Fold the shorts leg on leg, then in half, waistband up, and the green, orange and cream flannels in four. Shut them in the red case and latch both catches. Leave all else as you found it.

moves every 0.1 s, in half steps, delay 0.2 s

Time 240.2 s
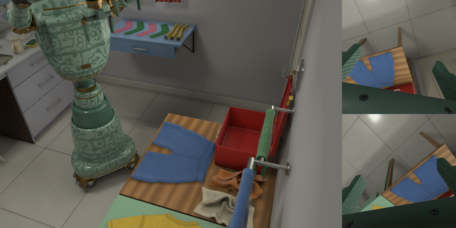C538 R418639571500600500579500562110e346592571 L446628611500600500578500562110e482601667

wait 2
B502499501
B503498503
R499500498 L499500498 B505497504
B506497505
B508496507
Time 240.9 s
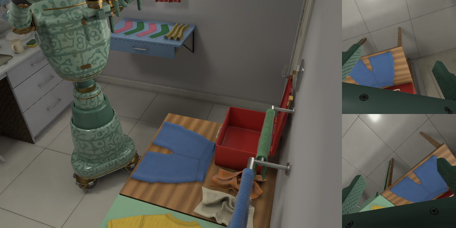C538 R419639570500600500578500562110e346592570 L446628611500600500578500563110e482601667

B509495508
B510494509
B512493510
B514493512
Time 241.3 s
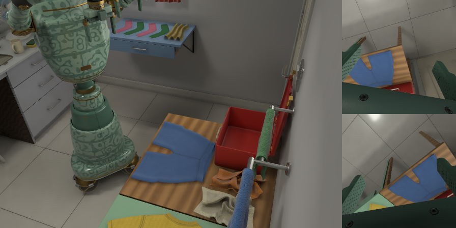C538 R421639567500600500577500564110e348592566 L447628608500600500576500564110e482601666

B515492513
B516491514
B518490515
B519490516
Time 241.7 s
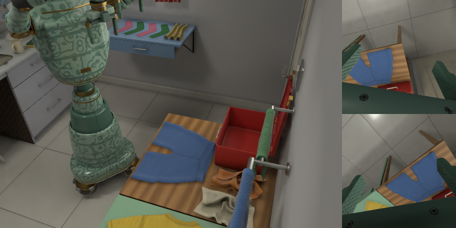C538 R425639563500600500574500567110e352592559 L449628605500600500574500567110e482601664

B520490517
B521489518
B522488518
B523487519
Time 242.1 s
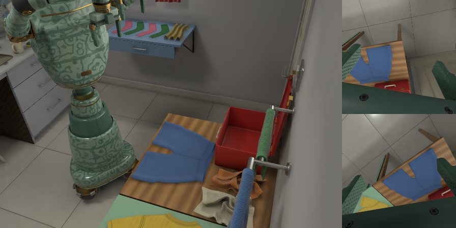C538 R430639556500600500571500571110e357592549 L452628600500600500570500571110e482601660

B523487520
B524487521
B526487522
B527486523
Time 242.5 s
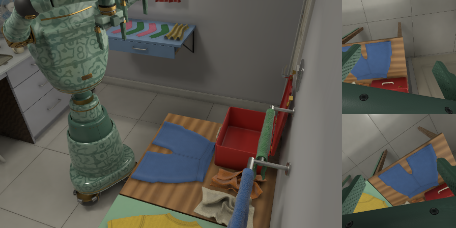C538 R436639549500600500566500575110e364592538 L456628594500600500566500575110e482601656

B527486523
B527485523
B527485523
B528485524
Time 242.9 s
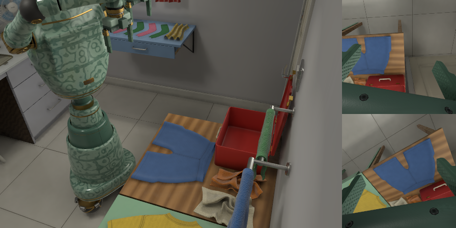C538 R445640542500600500561500579110e373592526 L461628588500600500560500580110e483601652

B529485524
B529485525
B529485525
B529484525
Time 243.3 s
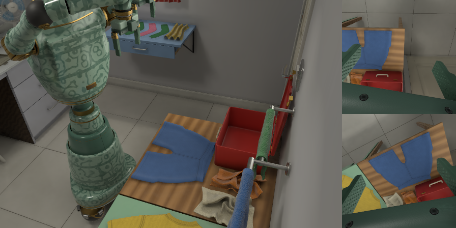C538 R454639534500600500555500584110e384592513 L467628581500600500554500584110e484601647

B529484524
B529485524
B529485524
B528485524
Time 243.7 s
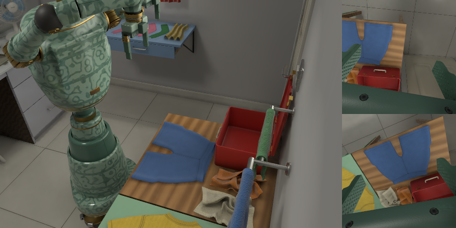C538 R464639528500600500548500588110e396592501 L473628575500600500548500588110e485601642

B528485524
B528485524
B527486523
B526486522
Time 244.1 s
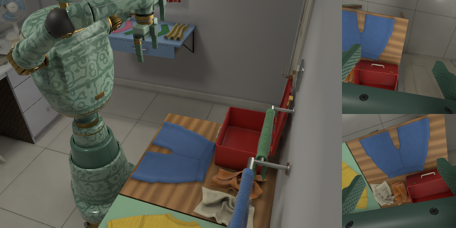C538 R474639522500600500541500591110e409592490 L480628570500600500541500591110e487601638

B525486522
B525487521
B525487521
B523488520
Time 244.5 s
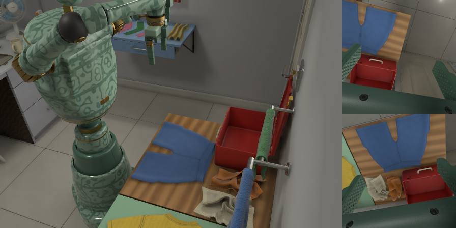C538 R484639517500600500535500594110e421592481 L487628566500600500534500594110e489601634

B522488519
B521488518
B520489517
B519490516
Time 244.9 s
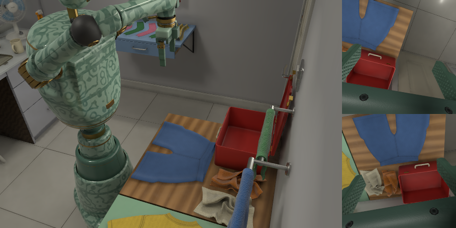C538 R493639514500600500529500596110e433592473 L493628562500600500529500596110e491601630

B518491515
B516491514
B515492513
B514492512
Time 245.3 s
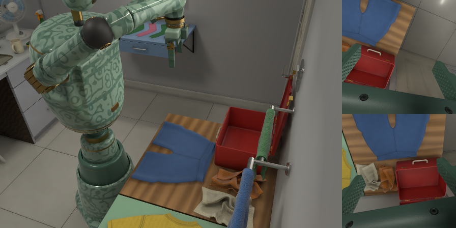C538 R501640511500600500524500597110e442592468 L498628560500600500524500597110e492601627

B513493510
B511494509
B509495508
B508496507
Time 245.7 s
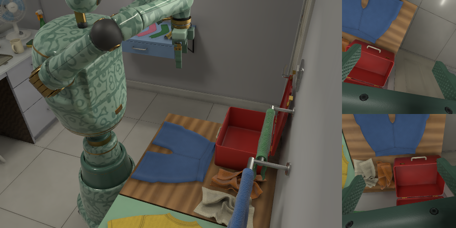C538 R506639509500600500521500598110e450592464 L502628558500600500520500598110e494601625

B507496506
B505497504
B503498503
hold
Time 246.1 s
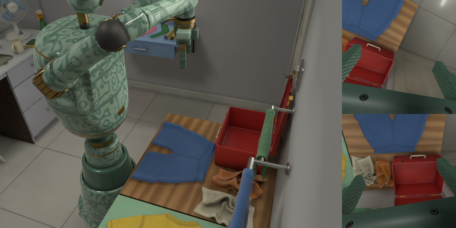C538 R509639509500600500519500598110e454592462 L504628557500600500518500598110e495601624

hold
hold
hold
hold
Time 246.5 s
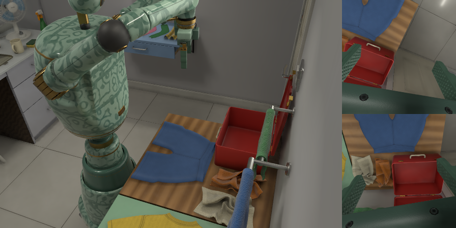C538 R510639509500600500519500598110e455592461 L504628557500600500518500598110e495601624

R500502500 L500502500
R500508500e502510499 L500508500e500506500
R500522500e505522496 L500520500e500516500
R500534500e506534494 L500532500e503528501
